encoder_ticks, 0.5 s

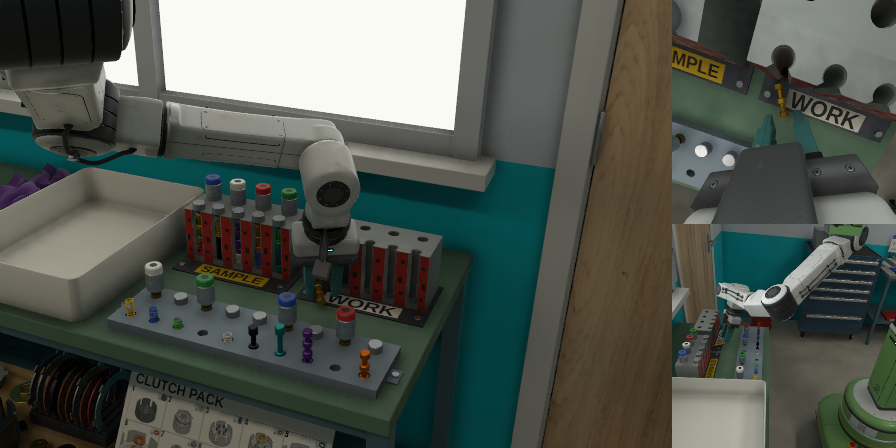R joints -46 60 105 95 -40 -79 -88, 791 -42 843, 27 15 -95, 49 -87 0, 28. Torso joints 547. Base. Camera -131 -412 1434, 84 32 -44, 36 -93 2
1523,2727,3237,3127,1597,1153,1045,28,547,0,0,2048

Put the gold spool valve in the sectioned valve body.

1524,2708,3246,3100,1615,1174,1051,28,547,0,0,2048
